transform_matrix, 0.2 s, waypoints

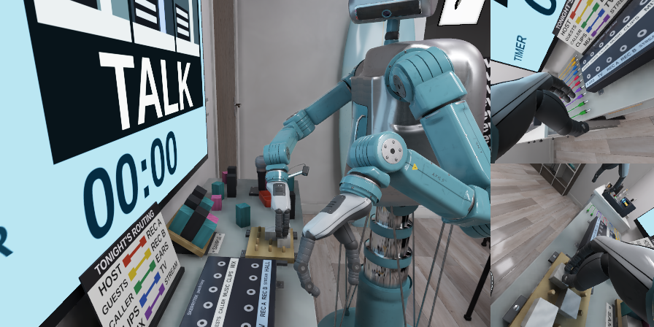R 345 181 59, -3 -2 -100, -2 100 -2, 5, tips 15 35 124, 21 55 124, 4 55 124. L 265 540 165, -14 32 -94, -92 -40 0, 58, tips 15 -10 124, 21 -83 125, 4 -84 125. Base. Camera 344 987 482, 13 -95 -27, -99 -13 -1
right matrix: -0.999 -0.015 -0.034 0.345 -0.015 1.000 -0.018 0.181 0.034 -0.018 -0.999 0.059; gripper: 0.005; thumb: 0.015 0.035 0.124; index: 0.021 0.055 0.124; middle: 0.004 0.055 0.124
left matrix: 0.374 -0.917 -0.140 0.265 -0.860 -0.400 0.316 0.540 -0.346 0.002 -0.938 0.165; gripper: 0.058; thumb: 0.015 -0.010 0.124; index: 0.021 -0.083 0.125; middle: 0.004 -0.084 0.125
base: 0.000 0.000 0.000

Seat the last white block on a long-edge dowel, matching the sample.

right matrix: -0.999 -0.015 -0.034 0.346 -0.015 1.000 -0.018 0.181 0.034 -0.018 -0.999 0.070; gripper: 0.024; thumb: 0.015 0.024 0.125; index: 0.022 0.069 0.126; middle: 0.004 0.068 0.126
left matrix: 0.374 -0.917 -0.141 0.266 -0.861 -0.399 0.315 0.541 -0.345 0.003 -0.938 0.165; index: 0.021 -0.084 0.126
